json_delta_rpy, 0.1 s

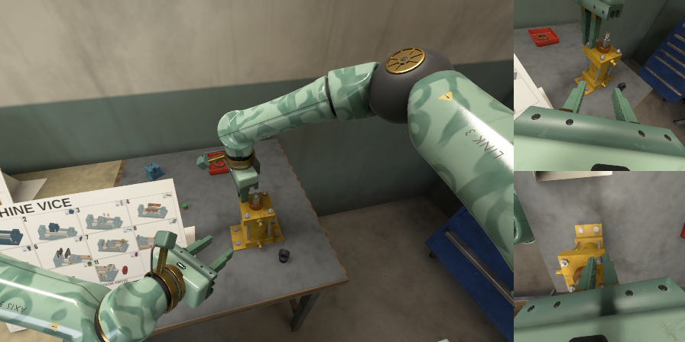R 512 -66 163, 0 0 -100, 99 17 0, 14. L 368 15 173, 62 -62 -49, -71 -70 0, 48. Base. Head -13 44. Camera 126 -19 622, 71 -16 -69, -22 -98 0

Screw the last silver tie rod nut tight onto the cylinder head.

{"right": {"rotation": {"roll": -0.2, "pitch": 0.0, "yaw": -0.1}, "grip": 0.07}}
